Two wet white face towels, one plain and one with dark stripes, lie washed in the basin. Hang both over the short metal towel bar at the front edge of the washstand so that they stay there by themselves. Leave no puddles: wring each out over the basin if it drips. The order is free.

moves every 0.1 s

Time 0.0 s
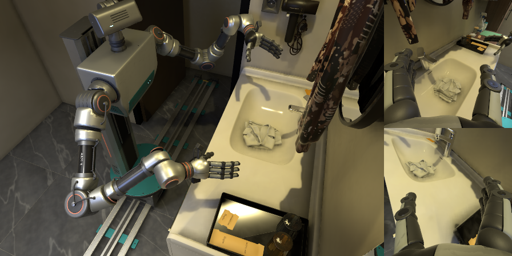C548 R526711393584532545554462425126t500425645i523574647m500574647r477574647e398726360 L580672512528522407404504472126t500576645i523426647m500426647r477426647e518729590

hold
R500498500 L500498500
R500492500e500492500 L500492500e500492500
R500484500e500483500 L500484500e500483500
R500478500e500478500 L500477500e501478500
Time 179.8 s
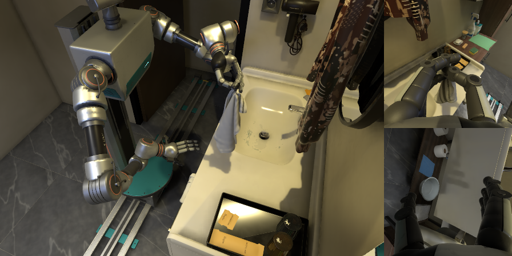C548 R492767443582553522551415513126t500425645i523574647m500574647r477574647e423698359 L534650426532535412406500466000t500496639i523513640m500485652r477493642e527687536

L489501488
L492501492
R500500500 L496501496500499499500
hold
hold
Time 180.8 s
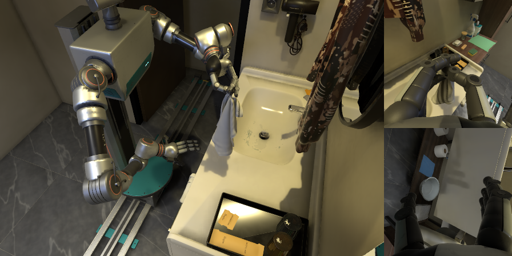C548 R492767443582553522551415513126t500425645i523574647m500574647r477574647e423698359 L530650422533534412406500465000t500496639i523513640m500485652r477493642e526687533

B500500490
B500500477
B500500463
B500500451
B500500441
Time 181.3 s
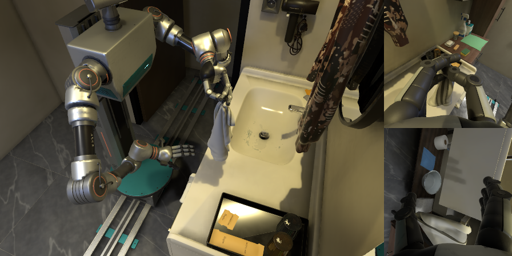C548 R485767434584553513552415508126t500425645i523574647m500574647r477574647e407698358 L521650409523534409403500475000t500496639i523513640m500485652r477493642e528687520

L499499500 B500500434
B500500429
B500500427
B500500428
B500500432
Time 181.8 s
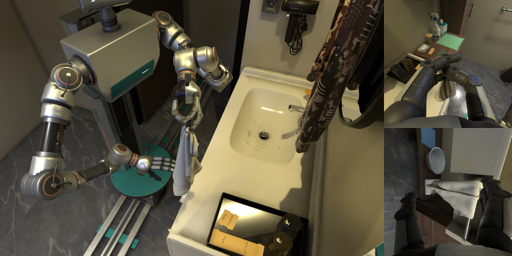C548 R465767418585553492553415495126t500425645i523574647m500574647r477574647e368698364 L494650385501535406400500499000t500496639i523513640m500485652r477493642e527686487

B500500439
B500500448
B500500459
B500500471
B500500484
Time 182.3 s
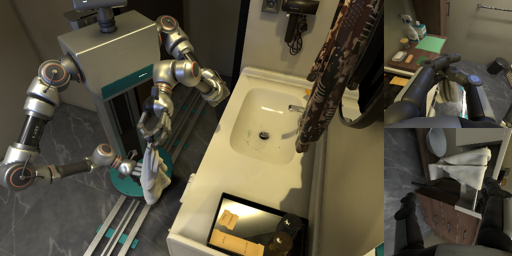C548 R445767407581553475550415484126t500425645i523574647m500574647r477574647e342698374 L466650369481535408402500520000t500496639i523513640m500485652r477493642e522686466

hold
hold
hold
hold
hold
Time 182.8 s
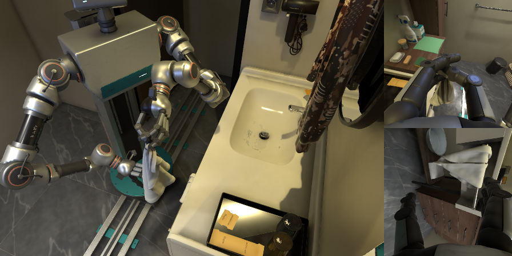C548 R445767407581553474550415484126t500425645i523574647m500574647r477574647e341698374 L465650369481534408402500521000t500496639i523513640m500485652r477493642e521686465

hold
hold
hold
hold
hold
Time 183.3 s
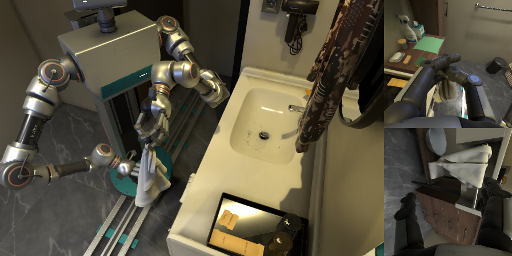C548 R445767407581553474550415484126t500425645i523574647m500574647r477574647e341698374 L465650369481534408402500521000t500496639i523513640m500485652r477493642e521686465

hold
hold
hold
hold
hold
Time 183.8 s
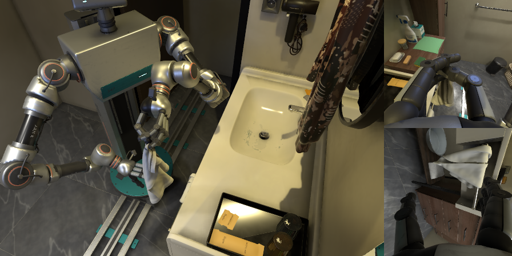C548 R445767407581553474550415484126t500425645i523574647m500574647r477574647e341698374 L465650369481534408402500521000t500496639i523513640m500485652r477493642e521686465

hold
hold
hold
hold
hold
